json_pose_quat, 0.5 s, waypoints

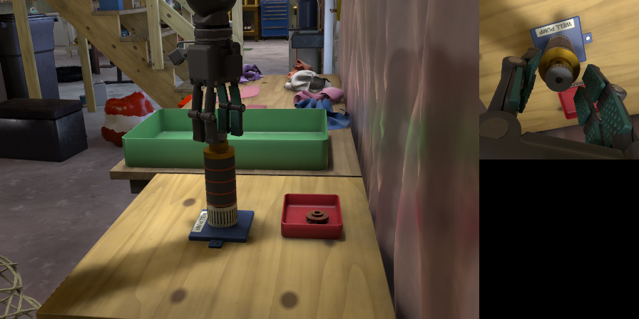R 735 -196 193, 0 -1 -100, 65 76 -1, 52. Base. Camera 773 -1020 418, 0 95 -33, 100 -1 -4
{"arm": {"position": [0.735, -0.196, 0.193], "rotation": [0.000, -0.345, -0.939, 0.003], "gripper": 0.052}, "base": [0.000, 0.000, 0.000]}

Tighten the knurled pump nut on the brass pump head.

{"arm": {"position": [0.735, -0.196, 0.251], "rotation": [0.001, -0.347, -0.938, 0.003], "gripper": 0.100}}
